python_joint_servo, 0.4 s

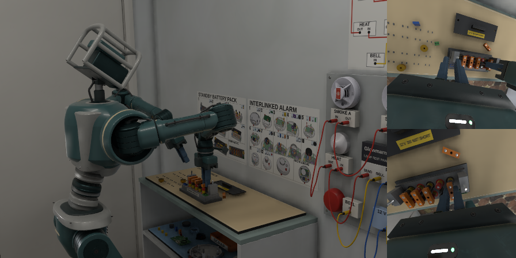R joints 100 19 -114 98 -83 69 -104, 435 -49 80, 0 0 -100, -1 -100 0, 11. L joints 104 46 -109 126 -109 64 83, 434 123 144, 38 -16 -91, -7 -99 15, 16. Torso joints 395. Base. Camera -473 -1561 646, 48 85 -19, 87 -50 -3
right.servo_j([1.745, 0.339, -1.982, 1.712, -1.449, 1.205, -1.816])
right.gripper.move(0.011)
left.servo_j([1.809, 0.803, -1.898, 2.192, -1.904, 1.124, 1.443])
left.gripper.move(0.016)
torso.move(0.395)
base.move(0.000, 0.000, 0.000)

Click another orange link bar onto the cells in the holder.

right.servo_j([1.743, 0.337, -1.982, 1.708, -1.449, 1.207, -1.817])
right.gripper.move(0.021)
left.servo_j([1.808, 0.804, -1.899, 2.193, -1.907, 1.123, 1.444])
